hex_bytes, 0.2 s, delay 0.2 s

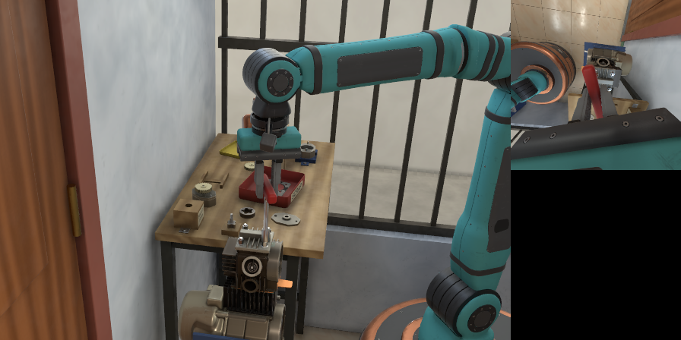R 34 489 960, 0 100 0, -98 0 -18, 18. Base. Camera 712, 1 42 91, 100 -3 0

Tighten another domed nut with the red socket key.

7F980B8067EC7FC2D2FF9800800800
